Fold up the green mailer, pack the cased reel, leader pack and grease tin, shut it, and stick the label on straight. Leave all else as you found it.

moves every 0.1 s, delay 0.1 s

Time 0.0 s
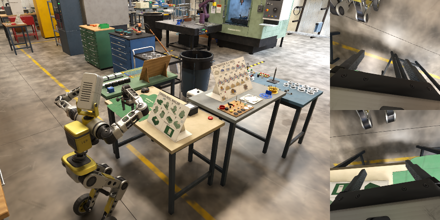C528 R421733679500600500427500568110e458692619 L334742718500600500427500568110e271720704

hold
R500499500 L500498500
R500494500e500494500 L500494500e500494500
R500488500e500488500 L500489500e500489500
R500483500e500483500 L500484500e500484500
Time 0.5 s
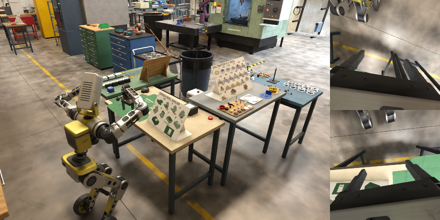C528 R421731679500600500427500568110e458691619 L334741718500600500427500568110e271718704

R500480500e500480500 L500480500e500480500
R500475500e499477500 L500474500e500475500
R500475500e499477500 L500475500e500475500
R500476500e499478500 L500477500e500477500
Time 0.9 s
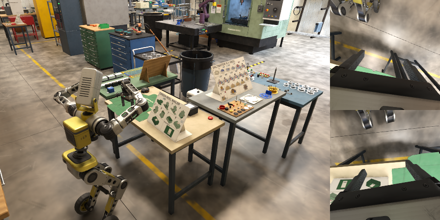C528 R421722679500600500427500568110e457683619 L334731718500600500427500568110e271710704

R500480500e500480500 L500480500e500480500
R500480500e500480500 L500480500e500480500
R500481500e501481500 L500481500e500481500
R500480500e500479500 L500480500e500479500
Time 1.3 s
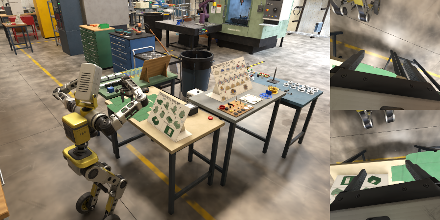C528 R421712679500600500427500568110e457674619 L334722718500600500427500568110e271701704

R500479500e500479500 L500478500e500479500
R500479500e500479500 L500479500e500479500
R500480500e500479500 L500479500e500479500
R500480500e500479500 L500480500e500479500
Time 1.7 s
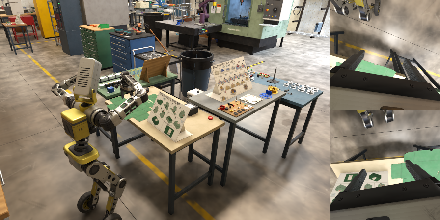C528 R421703679500600500427500568110e457665619 L334713718500600500427500568110e271692704

R500479500e500479500 L500479500e500479500
R500479500e500480500 L500479500e500480500
R500480500e500481500 L500481500e500481500
R500481500e500481500 L500482500e500481500
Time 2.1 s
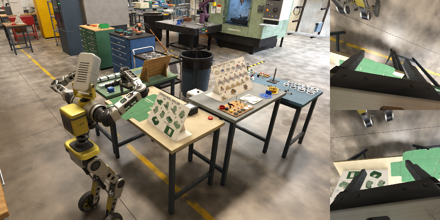C528 R421695679500600500427500568110e457656619 L334704718500600500427500568110e271683704

R500482500e500481500 L500482500e500481500
R500482500e500481500 L500481500e500481500
R500482500e500481500 L500482500e500482500
R500483500e501482500 L500483500e500483500
